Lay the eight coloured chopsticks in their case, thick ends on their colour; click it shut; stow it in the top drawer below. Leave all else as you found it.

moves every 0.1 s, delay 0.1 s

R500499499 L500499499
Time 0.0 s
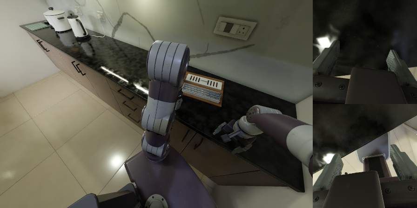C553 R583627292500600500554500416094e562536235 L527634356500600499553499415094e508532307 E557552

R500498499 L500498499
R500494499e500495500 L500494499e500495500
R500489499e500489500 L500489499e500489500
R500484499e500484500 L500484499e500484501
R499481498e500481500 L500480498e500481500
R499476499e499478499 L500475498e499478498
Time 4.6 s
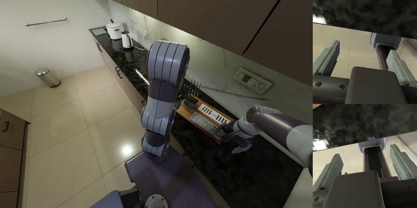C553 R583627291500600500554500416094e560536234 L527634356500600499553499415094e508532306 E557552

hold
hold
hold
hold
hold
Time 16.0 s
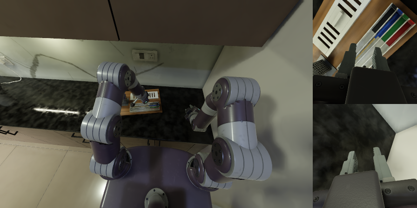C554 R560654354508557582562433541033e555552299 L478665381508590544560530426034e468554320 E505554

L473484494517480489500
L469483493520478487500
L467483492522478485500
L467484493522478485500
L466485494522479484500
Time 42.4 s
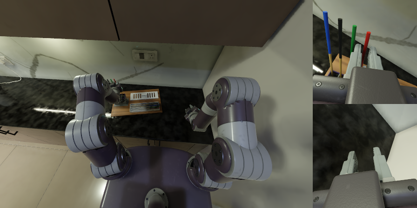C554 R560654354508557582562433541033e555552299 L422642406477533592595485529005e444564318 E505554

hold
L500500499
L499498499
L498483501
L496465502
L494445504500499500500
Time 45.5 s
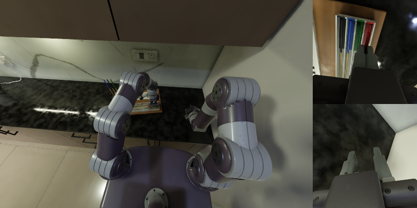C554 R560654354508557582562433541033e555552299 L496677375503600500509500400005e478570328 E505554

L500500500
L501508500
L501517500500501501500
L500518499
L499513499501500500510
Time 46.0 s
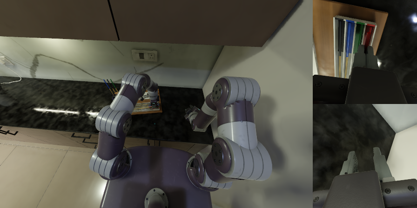C554 R560654354508557582562433541033e555552299 L496682375502600500508500400005e479573330 E505554

L499506499
hold
hold
L499497500
L495483501503496499500
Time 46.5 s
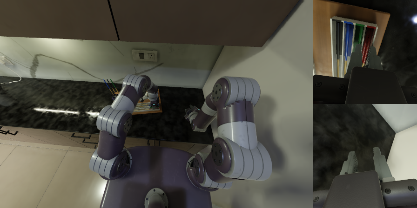C554 R560654354508557582562433541033e555552299 L496684375502600500509500400015e479575331 E505554

L488467501506490498519
L478459502511482496500
L469459504515475494500
L464463505517471492500
L463469506517471491500
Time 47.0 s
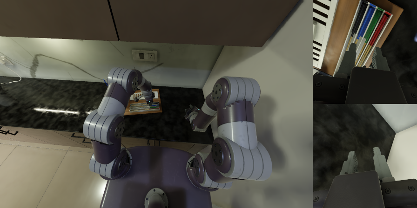C554 R560654354508557582562433541033e555552299 L486668377506598520537516409034e472561322 E505554

L463473507517471491500
L463475507517472490500
L463477507518473489500
L461478507518473488500
L459479507518473487500e484494488
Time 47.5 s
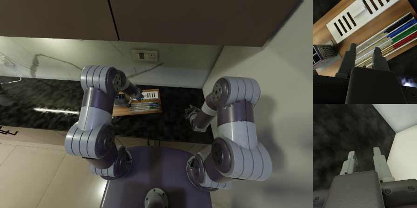C554 R560654354508557582562433541033e555552299 L467655381505585552580528447034e462550310 E505554

L457480508519473486500e485496492
L456482509520474486500e486500495
L456483509520475487500e486504498
L455484510521476487500
L453485510522477486500
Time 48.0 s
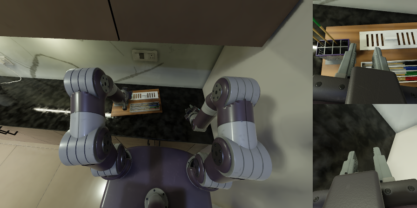C554 R560654354508557582562433541033e555552299 L446645386493562578599514498034e454549306 E505554

L452488512522479486500
L452490512520481488500
L459494511516485491500
L469497509512489494500
L483499505507494497500
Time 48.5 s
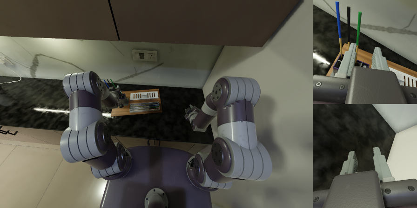C554 R560654354508557582562433541033e555552299 L423640392476537590595488530034e446556310 E505554

hold
L499499499
hold
L500499500500500500482
L497499507
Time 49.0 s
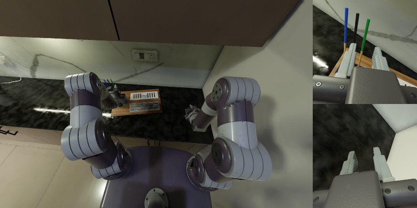C554 R560654354508557582562433541033e555552299 L420640394474534590593485533034e444558312 E505554

L494499515500500501500
L492500520
L492501520
L493503518
L495503514500500501500
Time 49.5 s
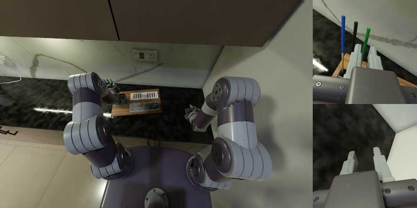C554 R560654354508557582562433541033e555552299 L417641402473534590593486533016e442561316 E505554

L497503510
L499502506500500500484
L500500503
hold
hold
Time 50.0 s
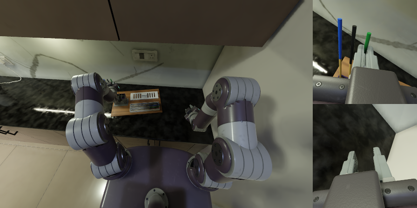C554 R560654354508557582562433541033e555552299 L415643407473534590593486533005e441564319 E505554

L500496499
L498482501
L496464502
L495445503500499500500
L497437506498500501500
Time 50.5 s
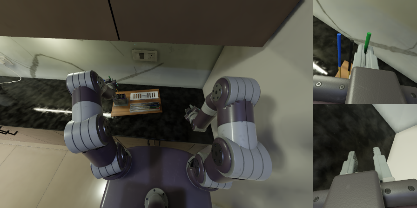C554 R560654354508557582562433541033e555552298 L414633408473534590593486533005e442560316 E505554

L511450516491505505500
L528472526483512510500
L542495526478517513500
L550509520477520513500
L558518511478522512500
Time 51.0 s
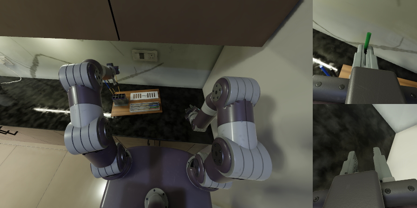C554 R560654354508557582562433541033e555552299 L426618418482552583598506517005e447549312 E505554

L562522503480523513500
L565524494481524513500
L565526488481525512500
L564530481482526511500
L562534476482527511500
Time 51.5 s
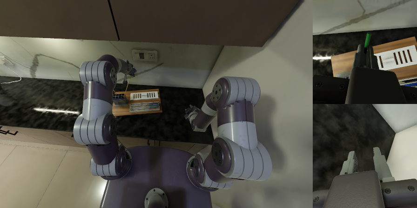C554 R560654354508557582562433541033e555552299 L457630417499577564591527469005e456552318 E505554

L557540471483527510500
L552545468484526510500
L545550466484526510500
L539554464484526510500
L532556463483526509500
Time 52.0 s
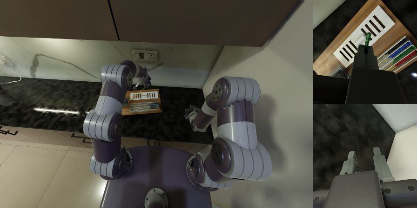C554 R560654354508557582562433541033e555552299 L484652402507593537560526424005e468558323 E505554

L526556463483526509500
L518548464483525509500
L512538465484523508500
L507524472487518505500
L504514479491512503500
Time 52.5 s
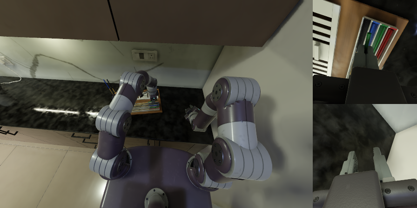C554 R560654354508557582562433541033e554552298 L495677383501600505517505402005e477572330 E505554

L501505488495506502500
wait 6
L499499499
hold
hold
hold
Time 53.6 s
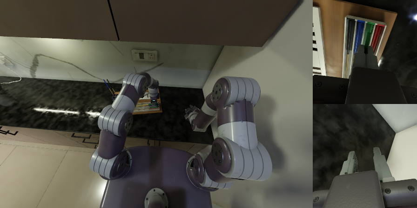C554 R560654354508557582562433541033e555552299 L495679380499600499509499400005e479575331 E505554

L500508499
L500517499501501499500
L499519499
L499513500501500500510
hold
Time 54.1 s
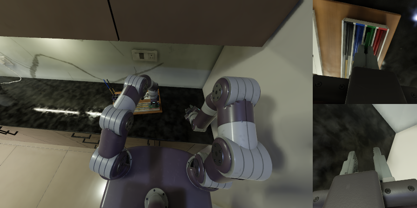C554 R560654354508557582562433541033e555552298 L495685380499600500509500400005e480578333 E505554

L500501499
hold
L499497499
L495484500502496499500
L490470500505492497519
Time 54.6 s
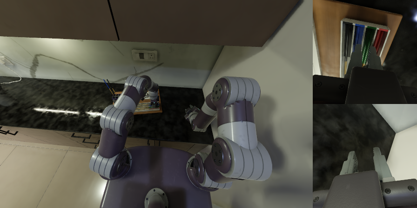C554 R560654354508557582562433541033e555552298 L495686380499600500509500400015e480579333 E505554

Re500500499 L480462501510484495500e483460485
L470460502514478494500
L466464503515474493500
L465469503515473492500
L465473504516474491500
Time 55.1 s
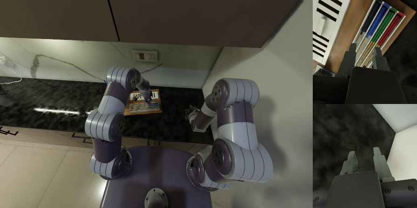C554 R560655354508557582562433541033e555553299 L482668382505597523544518412034e471562325 E505554

L464475504516474491500
L464477503516474491500
L463478503516475491500
L462479504516475490500
L460480505517476489500
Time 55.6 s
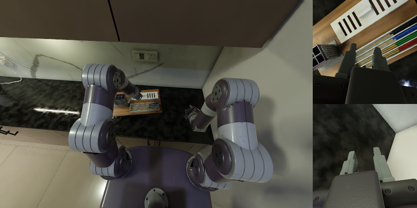C554 R560655354508557582562433541033e555553298 L464656384503585552581528449034e461551313 E505554

L459481505518476488500
L458482505518476488500
L457484505519476488500
L457485506519477488500
L455485507520478488500
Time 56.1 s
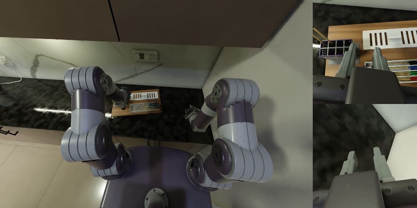C554 R560655354508557582562433541033e555553299 L443647387492565576599516497034e453550308 E505554

L453486507520479488500
L453489508520480489500
L455492508518482491500
L462495508515486493500
L471498506510491495500
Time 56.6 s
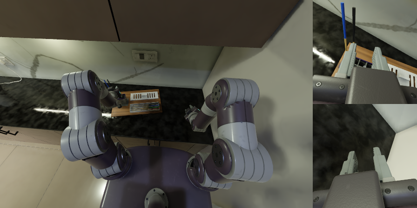C554 R560655354508557582562433541033e555553299 L420642392474540588594491532034e445556311 E505554

L484499503506495498500
L495499500502498500500
hold
hold
hold
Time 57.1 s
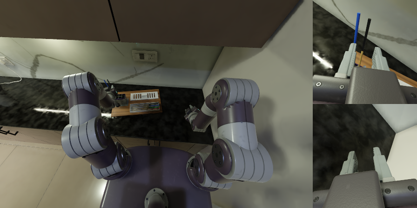C554 R560655354508557582562433541033e555553298 L414641393470535589592486537034e441559313 E505554

hold
hold
L501499500
hold
L501499499
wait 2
L495498510500500500482
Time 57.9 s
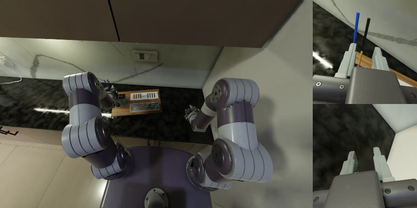C554 R560655354508557582562433541033e555553298 L414642393470535589592486537034e441559313 E505554

L490498520
L489501525501500501500
L491504523
L494504517
L496503511500500500484
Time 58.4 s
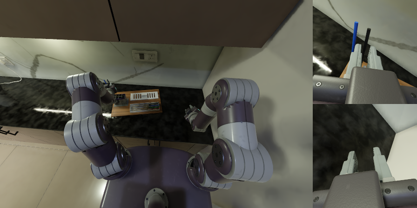C554 R560655354508557582562433541033e555553298 L410643403470534589592487537016e440563318 E505554

L498501505
hold
hold
L499497499
L498483500
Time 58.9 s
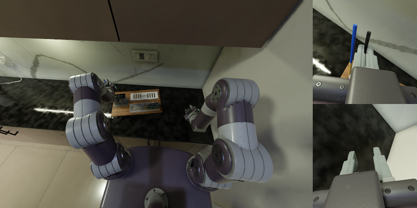C554 R560655354508557582562433541033e555553299 L409643406470534589592486537005e439565320 E505554

L496464502
L494445503500499500500
L496436506499500501500
L512450517491506505500
L530472529482513510500
